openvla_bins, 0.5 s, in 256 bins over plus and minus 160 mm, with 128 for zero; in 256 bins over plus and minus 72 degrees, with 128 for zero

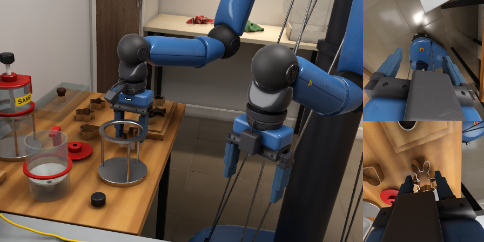R -131 35 994, -8 90 42, 96 18 -21, 52. L 134 113 720, -8 90 42, -72 -34 60, 94. Base. Camera 507, 8 -90 -42

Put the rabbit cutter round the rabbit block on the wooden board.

140 70 168 135 55 94 128 128 128 128 128 128 128 255 128 128 128
